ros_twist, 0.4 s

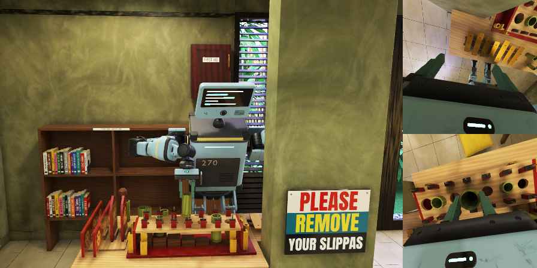R 596 -202 991, 40 -1 -92, -1 -100 1, 41. L 430 266 1233, 0 0 -100, 0 -100 0, 110. Base. Camera 2142 -248 1538, -98 7 -17, 7 100 1

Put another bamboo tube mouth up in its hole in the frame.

right_twist: {linear: {x: 0.005, y: 0.017, z: -0.043}, angular: {x: 0.01, y: 0.00, z: 0.03}}
right_gripper: {position: 0.031}
left_twist: {linear: {x: 0.000, y: 0.000, z: 0.000}, angular: {x: 0.00, y: 0.00, z: 0.00}}
left_gripper: {position: 0.110}
cmd_vel: {linear: {x: 0.000, y: 0.000}, angular: {z: 0.000}}
